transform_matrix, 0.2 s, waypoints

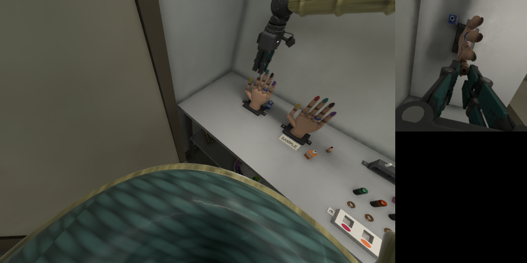R 796 16 987, 0 0 -100, -92 40 0, 16. Camera 115 29 1367, 51 23 -83, 41 -91 0
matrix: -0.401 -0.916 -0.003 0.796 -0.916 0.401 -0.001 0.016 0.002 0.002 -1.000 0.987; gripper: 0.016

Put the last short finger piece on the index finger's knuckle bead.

matrix: -0.401 -0.916 -0.003 0.796 -0.916 0.401 -0.002 0.016 0.003 0.002 -1.000 0.978; gripper: 0.000
